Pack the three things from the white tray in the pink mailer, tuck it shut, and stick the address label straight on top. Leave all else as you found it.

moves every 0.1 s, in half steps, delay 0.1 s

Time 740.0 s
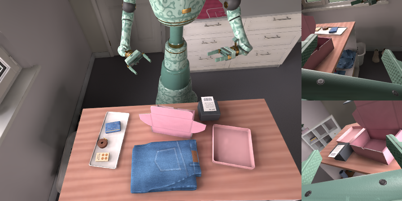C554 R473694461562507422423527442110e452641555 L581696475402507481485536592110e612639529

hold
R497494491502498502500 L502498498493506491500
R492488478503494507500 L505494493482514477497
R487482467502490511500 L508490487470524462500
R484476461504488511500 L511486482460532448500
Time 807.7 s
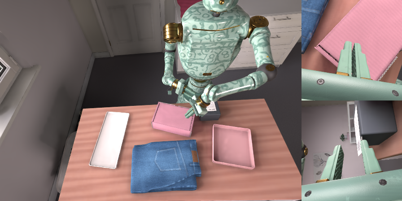C554 R557739433574507433487599497030e524719540 L531725385444582488479500598003e632672412

R552526519515512482500
R527514507508506491500e519490507
R510504502
hold
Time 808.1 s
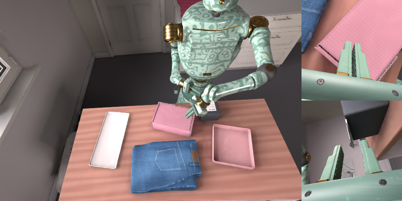C554 R564742435570506429496600504030e531716543 L531725385444582488479500598003e632672412

hold
R513500486500498500493e490512488
R525500474500500500486e485520479
R530498469500500500500e494520477
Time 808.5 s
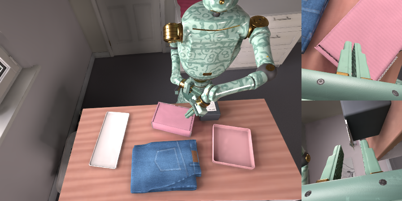C554 R566742432570506429496600504016e529718541 L531725385444582488479500598003e632672412

R527498472e494518477
R517498483e489512484
R505500493500500500484e485508493
R500500498e490504498
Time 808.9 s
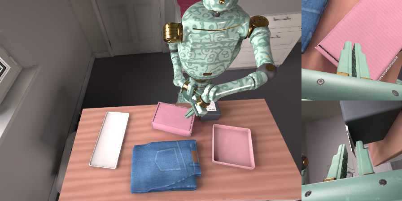C554 R570742428571505429496600504000e527721537 L531725385444582488479500598003e632672412

R500498500
hold
hold
hold
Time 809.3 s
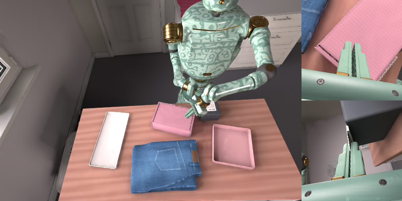C554 R570742428571505429496600504000e527721537 L531725385444582488479500598003e632672412

R501478496
R499454492
R500440488
R496434487
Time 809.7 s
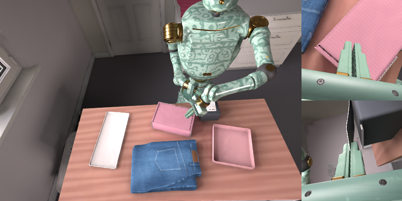C554 R570734426571506429496600504000e527721537 L531725385444582488479500598003e632672412

R477440482500504500500
R453452478500508500500e504506490
R428472471500512500500
R410490468500516500500
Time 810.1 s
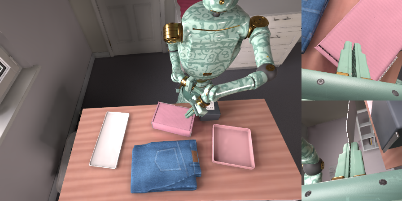C554 R563724423568506427496600505000e527722536 L531725385444582488479500598003e632672412

R403500465500518500500
R400502466500518500500
R400502466498518500500
R398502466498518500500
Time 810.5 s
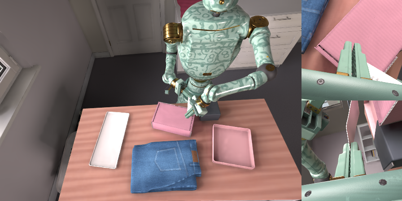C554 R540724415557506418497600505000e520726531 L531725385444582488479500598003e632672412

R398502466500518500500
R404502467500518500500
R420502472500516500500e486512475
R443500480500512500500e493508481
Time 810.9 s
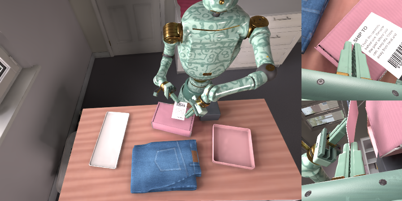C554 R520725408547506412498600505000e515729526 L531725385444582488479500598003e632672412

R469500491e498504489
hold
hold
hold
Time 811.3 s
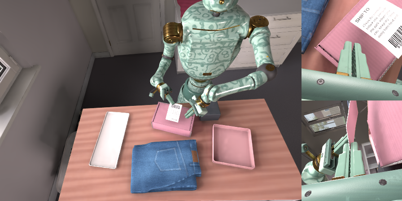C554 R516725407545506411498600505000e514729524 L531725385444582488479500598003e632672412

hold
hold
R500502500
hold
hold
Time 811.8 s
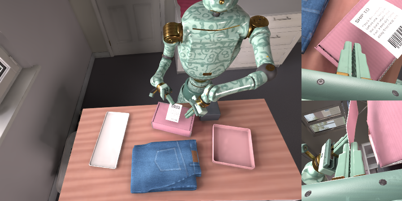C554 R516725407545506411498600506000e514729524 L531725385444582488479500598003e632672412

hold
R502518502 L483504503
R501538504 L463510504
R499546504 L440516506
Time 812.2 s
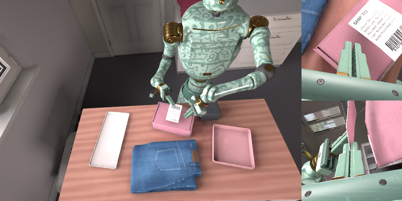C554 R516728407545506411497600505000e515729524 L529726386444582488479500598003e630673412

R497540504 L428522506
R500524502 L424528507500500500500
L430532506
L453534504
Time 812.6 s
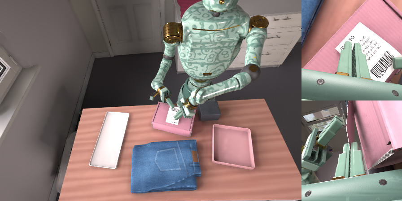C554 R516735407545506411498600505000e516729524 L512732387444582489480500598003e610677418

L477536502
L494534501
L500528502
R500500502 L502516500
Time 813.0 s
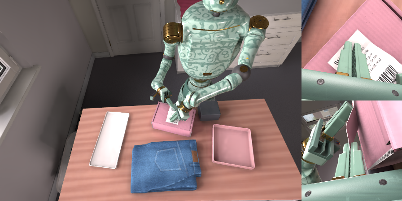C554 R516735407545506411497600506000e516729524 L509738387444582488480500598003e606680421

L502516500
hold
hold
R502490500500500500512
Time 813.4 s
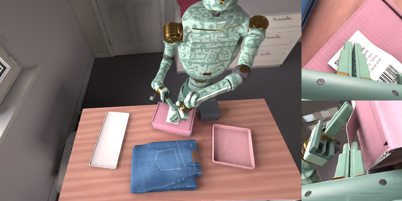C554 R516735407545506411498600506000e516729524 L509738387443581488480501598003e606680421

R499482504500500500513
R491484519
R480488535498498502503
R467484547
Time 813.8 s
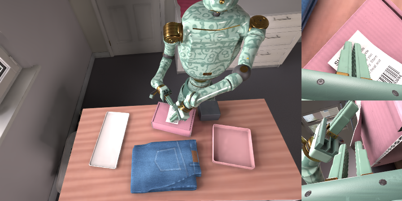C554 R515732410545506411497600506016e515728526 L509738387443581488480501598003e606680421

R459476552500500500505 L500512500
R448468554 L502500500
R444460555500500498503 L503486507
R451464546 L510486534
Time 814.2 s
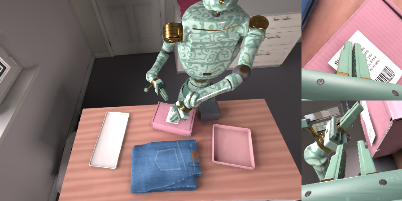C554 R505727422545507411497600506024e512723535 L510738387444582488480500598003e606680421

R465472537498500500500 L520496560
R480484519 L518514548
L507520519
L501518504
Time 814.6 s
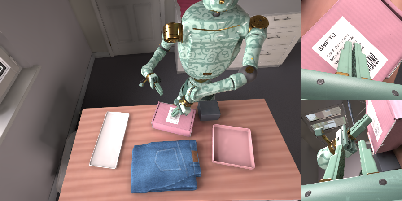C554 R499722428545506411497600506024e509718540 L512738396444582488479500598003e613680418

L502510500
L502496500
L503484507
L510484534
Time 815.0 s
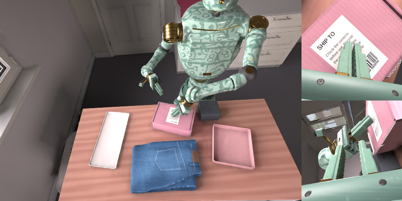C554 R498722428545506411497600506024e509719540 L513737397444582488479500598003e613679418

L520496560
L516512547
L507522519
L502518502
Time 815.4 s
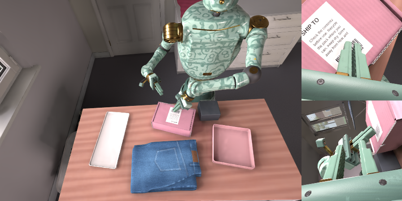C554 R499722428545506411497600505024e509719540 L515739405444582488479500598003e617680417

L500508500
hold
R500500500
hold
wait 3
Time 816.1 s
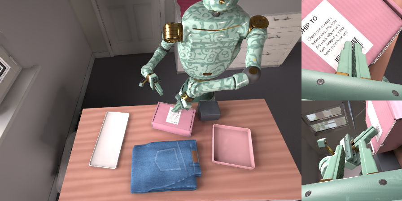C554 R499722428545506411497600505024e509719540 L515739405443582488480500598003e617680417

R498500500
hold
R498500498
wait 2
L502484500
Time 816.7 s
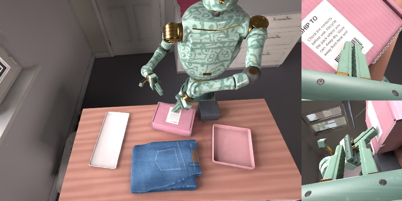C554 R498722428545506411497600505024e509719540 L515739405443582488480500598003e617680417

L506456499500500498513
L524428492
L547422486500500500534
L569432475
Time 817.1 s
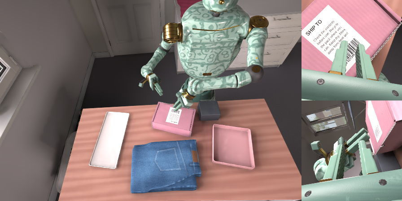C554 R498722428545506411497600505024e509719540 L518731405444582488480501598016e620675415

L584446470502502500521
L590452471
L590456473500500500512
L575462476500500500500
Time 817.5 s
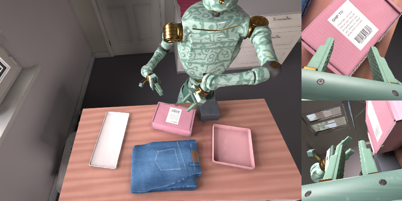C554 R498722428545506411497600505024e509719540 L534718399444582488480500598058e637667411

L556474483
L530486489
hold
hold
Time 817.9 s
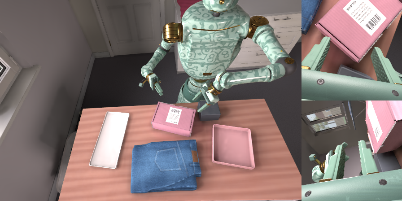C554 R498722428545506411497600505024e509719540 L546712395444582488480500598070e649663411

hold
hold
hold
hold
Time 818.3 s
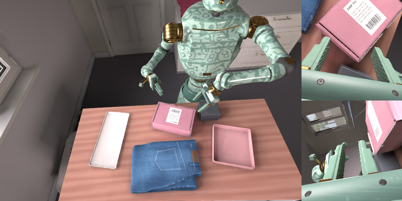C554 R498722428545506411497600505024e509719540 L546712395444582488480500598070e649663411

hold
hold
hold
hold
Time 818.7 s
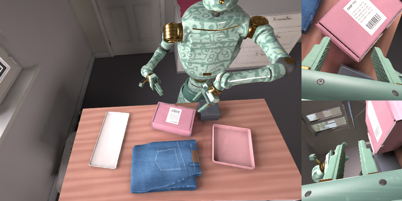C554 R498722428545506411497600505024e509719540 L546712395444582488480500598070e649663411

done
